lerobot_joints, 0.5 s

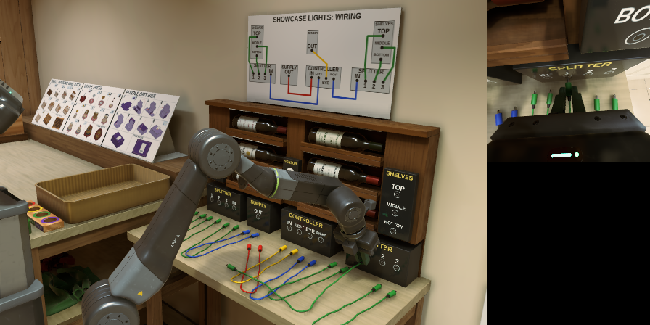R joints 23 42 62 17 47 -31, 690 -289 840, 53 0 -85, 0 -100 0, 11. Torso joints 250. Base. Camera -347 -797 1414, 70 66 -26, 69 -72 1
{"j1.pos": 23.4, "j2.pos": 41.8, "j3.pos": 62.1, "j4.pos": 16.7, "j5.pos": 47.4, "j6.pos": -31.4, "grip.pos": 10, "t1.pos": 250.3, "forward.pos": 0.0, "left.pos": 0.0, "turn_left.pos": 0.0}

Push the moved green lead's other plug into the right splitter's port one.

{"j1.pos": 22.8, "j2.pos": 43.2, "j3.pos": 59.9, "j4.pos": 16.2, "j5.pos": 48.0, "j6.pos": -30.4, "grip.pos": 0, "t1.pos": 250.3, "forward.pos": 0.0, "left.pos": 0.0, "turn_left.pos": 0.0}
